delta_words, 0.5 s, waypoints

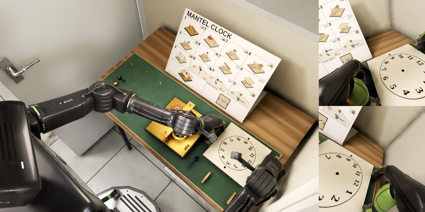R 286 971 272, -3 100 5, 75 -1 66, 70, tips 14 4 124, 23 89 125, 6 89 125, -10 40 66, -21 39 60. L 146 973 405, 24 94 -22, -68 0 -73, 41, tips 11 -8 124, 13 -85 125, 6 -44 68, -10 -41 61, -21 -40 55. Base. Camera 1007, -7 87 49, 100 8 0

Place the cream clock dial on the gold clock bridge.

R left 2 up 24 away 2 tipaway 0 open 1t505499500i502499500m500500500r500500500l499500500 L right 2 up 25 near 5 tipaway 0 open 4t504503501i502498501m500500504r500500503l501500503 B500500500
